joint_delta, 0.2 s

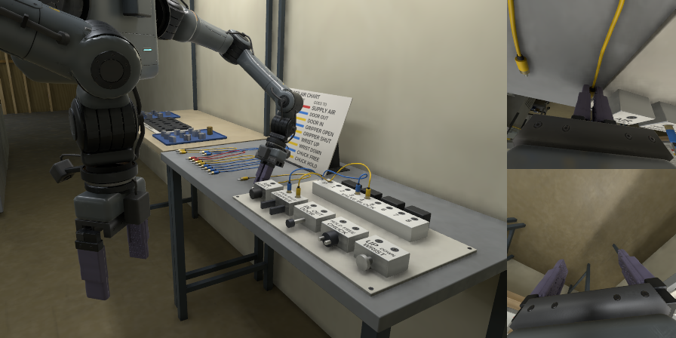R joints -35 97 8 136 -67 -14 136, 261 -383 157, 0 0 -100, 0 100 0, 94. L joints 58 70 -97 92 -61 17 -16, 299 380 26, -28 -40 -87, 82 -58 0, 11. Torso joints 574. Base. Camera 549 -805 456, -21 93 -30, 97 23 1

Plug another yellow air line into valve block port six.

R501499500500499500500500 L538526523567445483525489 B500500500
